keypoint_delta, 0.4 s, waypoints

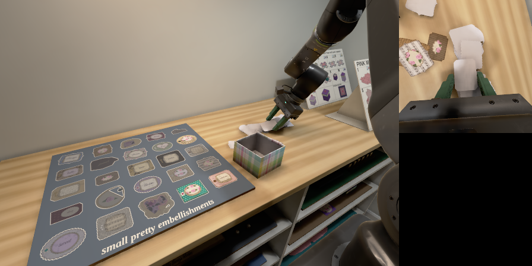R 306 366 729, -40 89 21, -22 -31 92, 50. Base. Camera 403, -1 49 87, 100 1 0

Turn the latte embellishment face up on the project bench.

R495472501504500503506504495
